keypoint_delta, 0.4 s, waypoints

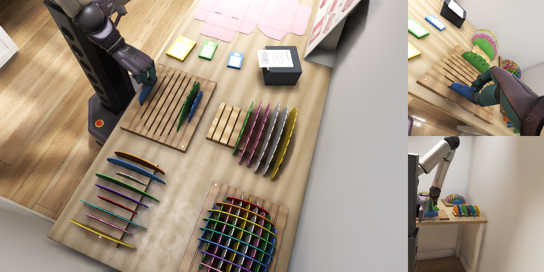R -164 673 526, 5 99 -11, 93 -9 -36, 0, tips 15 41 124, 24 53 125, 7 53 125, -10 43 56, -22 42 51. Base. Camera 754, 2 90 44, 100 -3 0

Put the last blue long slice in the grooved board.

R501508502502500504502500504t501513495i499494498m499493497r500500500l500500500 B500500500
